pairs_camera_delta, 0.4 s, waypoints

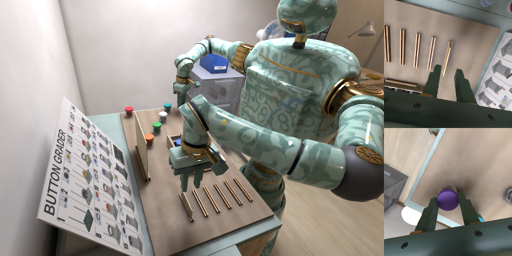R -56 -125 1074, -8 83 55, -38 48 -79, 37. L -4 150 541, -9 83 55, -92 15 -37, 26. Base. Camera 552, 9 -83 -55

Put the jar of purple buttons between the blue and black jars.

R: position x=+8 y=-39 z=-51 rotation rx=-0.1 ry=-0.1 rz=+0.0 grip=-3 | L: position x=+0 y=+0 z=+0 | base forward=+0 left=+0 turn_left=+0.0
